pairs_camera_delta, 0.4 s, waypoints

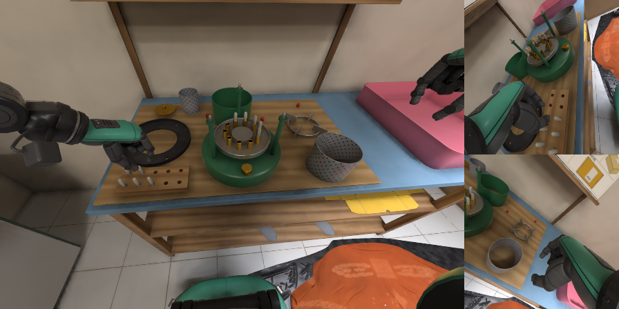R 395 -99 331, -2 66 75, -9 -75 66, 24, tips 15 20 125, 15 73 126, 7 43 74, -10 40 66, -21 39 59. L -221 20 400, -1 66 75, -73 51 -45, 10, tips 15 -29 124, 15 -65 126, 6 -44 74, -10 -40 66, -22 -39 60. Base. Head -6 40. Camera 448, 2 -66 -75

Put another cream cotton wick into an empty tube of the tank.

R: position x=+0 y=+0 z=+0 rotation rx=+0.0 ry=+0.1 rz=-0.1 grip=-1 thumb thumb_x=+0 thumb_y=+0 thumb_z=+0 index index_x=+0 index_y=+0 index_z=+0 middle middle_x=+0 middle_y=+0 middle_z=+0 ring ring_x=+0 ring_y=+0 ring_z=+0 little little_x=+0 little_y=+0 little_z=+0 | L: position x=-8 y=+47 z=+49 rotation rx=-0.3 ry=-0.3 rz=+0.2 grip=-1 thumb thumb_x=+0 thumb_y=+0 thumb_z=+0 index index_x=+0 index_y=+0 index_z=+0 middle middle_x=+0 middle_y=+1 middle_z=+0 ring ring_x=+0 ring_y=+0 ring_z=+0 little little_x=+0 little_y=+0 little_z=+0 | base forward=+0 left=+0 turn_left=+0.0 | head pan=-0.1 tilt=-0.1
